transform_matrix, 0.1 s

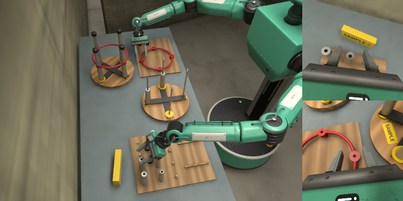R 699 -430 57, 8 70 -71, 99 -12 -1, 49. L 912 303 141, 71 -4 -71, -5 -100 0, 55. Base. Camera 1021 787 1172, -19 -59 -79, -95 30 0
right matrix: 0.090 0.993 0.081 0.699 0.703 -0.121 0.701 -0.430 0.705 -0.006 -0.709 0.057; gripper: 0.049
left matrix: 0.706 -0.055 0.706 0.912 -0.036 -0.998 -0.041 0.303 0.707 0.004 -0.707 0.141; gripper: 0.055
base: 0.000 0.000 0.000

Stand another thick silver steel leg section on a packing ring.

right matrix: 0.090 0.993 0.081 0.699 0.703 -0.121 0.701 -0.431 0.706 -0.006 -0.708 0.057
left matrix: 0.708 -0.044 0.705 0.913 -0.029 -0.999 -0.032 0.306 0.706 0.002 -0.708 0.135
